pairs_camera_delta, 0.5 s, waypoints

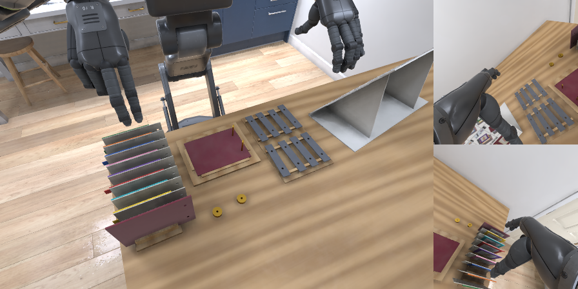R -151 -87 392, 0 62 79, 30 75 -59, 96, tips 15 -12 123, 24 105 124, 6 106 125, -10 40 66, -22 39 60. L 225 -209 522, 0 62 79, -30 -75 59, 96, tips 15 36 107, 21 -129 108, 4 -129 110, -13 -130 105, -30 -123 86. Base. Camera 556, 0 -62 -79

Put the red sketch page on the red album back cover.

R: position x=-24 y=+44 z=+12 rotation rx=-2.7 ry=-0.5 rz=-2.5 grip=-23 thumb thumb_x=+0 thumb_y=+15 thumb_z=+1 index index_x=+0 index_y=-18 index_z=+1 middle middle_x=+0 middle_y=-16 middle_z=+0 ring ring_x=+0 ring_y=+0 ring_z=+1 little little_x=+0 little_y=+0 little_z=+0 | L: position x=-39 y=+15 z=+3 rotation rx=-3.0 ry=+4.1 rz=+6.8 thumb thumb_x=+0 thumb_y=-5 thumb_z=+5 index index_x=+0 index_y=+7 index_z=+6 middle middle_x=+0 middle_y=+6 middle_z=+6 ring ring_x=+0 ring_y=+6 ring_z=+6 little little_x=+1 little_y=+4 little_z=+4 | base forward=+0 left=+0 turn_left=+0.0
